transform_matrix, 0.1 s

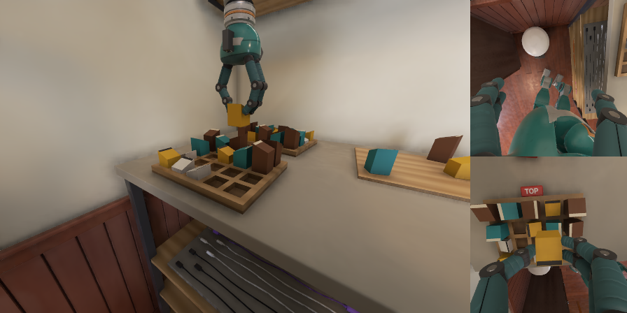R 516 -212 961, 0 0 -100, -88 -47 0, 33, tips 0 -25 145, 12 25 147, -12 25 146. L 299 165 1066, 1 0 -100, 32 -95 0, 126, tips 0 75 145, 12 -74 147, -12 -74 147. Base. Head -26 20. Camera 183 -41 977, 85 -41 -34, -44 -90 0
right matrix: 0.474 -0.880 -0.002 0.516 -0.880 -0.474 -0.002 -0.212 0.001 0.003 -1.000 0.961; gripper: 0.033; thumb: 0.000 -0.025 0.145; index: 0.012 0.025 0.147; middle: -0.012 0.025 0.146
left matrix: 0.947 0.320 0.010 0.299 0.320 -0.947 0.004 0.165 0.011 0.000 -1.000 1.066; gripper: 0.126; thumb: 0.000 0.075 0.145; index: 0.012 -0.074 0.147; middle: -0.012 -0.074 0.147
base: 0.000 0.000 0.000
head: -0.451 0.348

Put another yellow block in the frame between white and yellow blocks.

right matrix: 0.478 -0.878 0.002 0.524 -0.878 -0.478 0.008 -0.161 -0.006 -0.005 -1.000 0.941; gripper: 0.019; thumb: 0.000 -0.016 0.143; index: 0.012 0.018 0.145; middle: -0.012 0.017 0.145
left matrix: 0.947 0.320 0.010 0.299 0.320 -0.947 0.003 0.165 0.011 0.001 -1.000 1.066
